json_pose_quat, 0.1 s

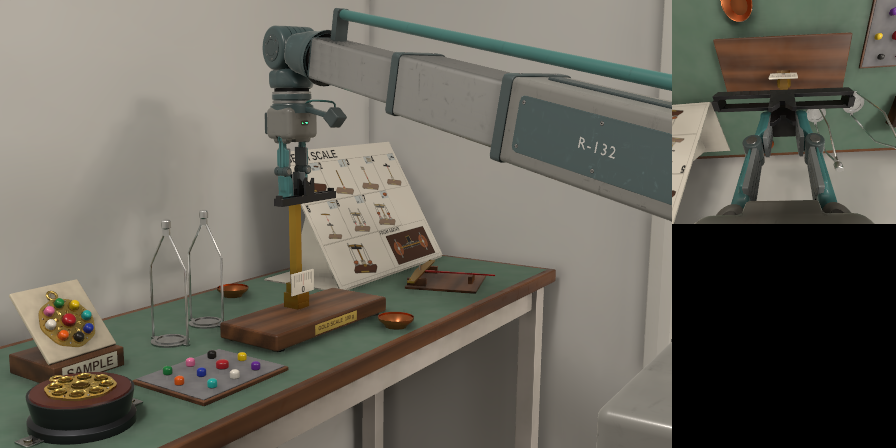R 815 -268 225, -1 0 -100, 3 100 0, 23. Base. Camera -23 765 385, 58 -80 -16, -81 -59 0
{"arm": {"position": [0.815, -0.268, 0.225], "rotation": [0.005, -0.013, -1.000, -0.001], "gripper": 0.023}, "base": [0.000, 0.000, 0.000]}

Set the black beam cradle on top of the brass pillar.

{"arm": {"position": [0.813, -0.268, 0.219], "rotation": [0.004, -0.013, -1.000, -0.001], "gripper": 0.000}}
